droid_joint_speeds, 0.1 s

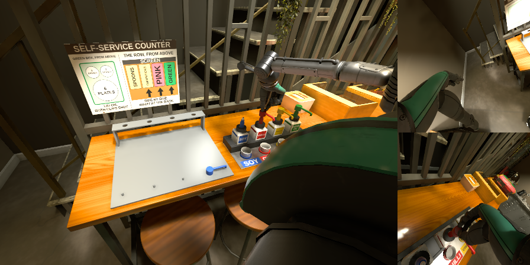R joints 42 105 -52 91 63 -76 87, 321 -705 188, 0 -1 -100, -1 -100 1, 2, tips 15 38 125, 24 56 126, 6 54 124, -10 40 66, -21 39 59. L joints 23 118 24 99 117 -92 19, 324 377 537, 0 0 -100, -100 0 0, 96, tips 15 12 123, 21 -106 124, 4 -106 125, -13 -107 122, -28 -104 102. Torso joints 400. Base. Head -45 36. Camera 66 -60 524, 57 -57 -59, -71 -71 1

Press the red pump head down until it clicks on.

[-0.04, -0.07, -0.05, -0.07, -0.03, 0.08, 0.03, 0.97, 0.000, 0.000, 0.000, 0.000, 0.000, 0.000, 0.000, 0.000, 0.000, 0.000, 0.000, 0.000, 0.000, 0.000, 0.000, 0.12, -0.12, -0.07, 0.03, -0.07, -0.07, -0.03, 0.00, 0.000, 0.000, 0.000, 0.000, 0.000, 0.000, 0.000, 0.000, 0.000, 0.000, 0.000, 0.000, 0.000, 0.000, 0.000, -0.001, 0.000, 0.000, 0.00, 0.00, 0.00]
